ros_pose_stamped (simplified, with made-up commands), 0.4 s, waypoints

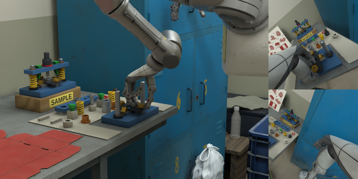R 288 -456 312, -11 12 -99, 94 -31 -14, 104, tips 9 -10 133, 25 112 135, 7 113 135, -11 113 131. L 397 -85 53, -1 -1 -100, -97 24 1, 33, tips 14 -26 134, 26 -75 135, 7 -75 135, -11 -44 71. Camera 89 1317 466, 22 -94 -25, -97 -23 -1
right_pose: {position: {x: 0.2881, y: -0.4555, z: 0.3119}, orientation: {x: -0.811, y: -0.580, z: 0.008, w: 0.080}}
right_gripper: {position: 0.1037}
right_thumb: {thumb_x: 0.0088, thumb_y: -0.0100, thumb_z: 0.1331}
right_index: {index_x: 0.0249, index_y: 0.1123, index_z: 0.1349}
right_middle: {middle_x: 0.0065, middle_y: 0.1127, middle_z: 0.1353}
right_ring: {ring_x: -0.0114, ring_y: 0.1131, ring_z: 0.1313}
left_pose: {position: {x: 0.3969, y: -0.0850, z: 0.0528}, orientation: {x: 0.615, y: -0.788, z: 0.000, w: 0.009}}
left_gripper: {position: 0.0334}
left_thumb: {thumb_x: 0.0144, thumb_y: -0.0257, thumb_z: 0.1345}
left_index: {index_x: 0.0255, index_y: -0.0754, index_z: 0.1353}
left_middle: {middle_x: 0.0072, middle_y: -0.0752, middle_z: 0.1351}
left_ring: {ring_x: -0.0106, ring_y: -0.0436, ring_z: 0.0711}

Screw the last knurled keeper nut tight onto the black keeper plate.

right_pose: {position: {x: 0.2876, y: -0.4555, z: 0.3121}, orientation: {x: -0.811, y: -0.580, z: 0.007, w: 0.080}}
left_pose: {position: {x: 0.3960, y: -0.0840, z: 0.0540}, orientation: {x: 0.631, y: -0.776, z: -0.001, w: -0.002}}
left_thumb: {thumb_x: 0.0142, thumb_y: -0.0253, thumb_z: 0.1344}
left_index: {index_x: 0.0258, index_y: -0.0755, index_z: 0.1354}
left_middle: {middle_x: 0.0072, middle_y: -0.0760, middle_z: 0.1351}
left_ring: {ring_x: -0.0106, ring_y: -0.0434, ring_z: 0.0705}
